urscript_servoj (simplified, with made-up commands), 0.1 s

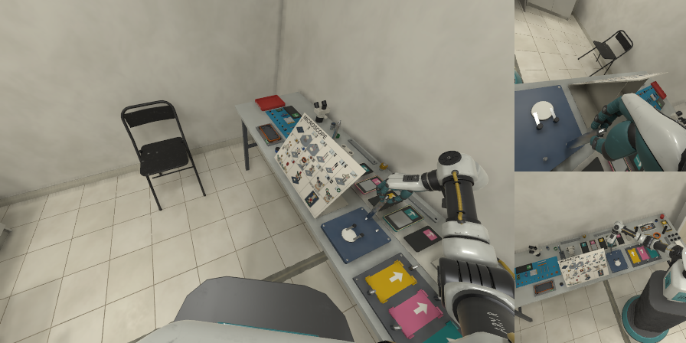R joints 32 39 68 70 -92 -72, 493 -433 187, 2 1 -100, 46 89 1, 10, tips 15 33 124, 24 56 125, 5 60 125, -10 43 56, -22 42 51. Torso joints 443. Base. Camera 70 2 783, 65 7 -76, 10 -99 0
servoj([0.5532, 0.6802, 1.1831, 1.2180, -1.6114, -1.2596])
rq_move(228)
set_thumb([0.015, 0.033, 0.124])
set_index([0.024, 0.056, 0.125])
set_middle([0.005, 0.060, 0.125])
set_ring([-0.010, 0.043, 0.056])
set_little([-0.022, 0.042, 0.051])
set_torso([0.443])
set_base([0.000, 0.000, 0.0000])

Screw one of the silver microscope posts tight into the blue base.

servoj([0.5643, 0.6801, 1.1565, 1.2315, -1.6149, -1.2712])
rq_move(255)
set_thumb([0.017, 0.053, 0.117])
set_index([0.022, 0.046, 0.122])
set_middle([0.005, 0.049, 0.120])
set_base([0.000, 0.000, 0.0001])
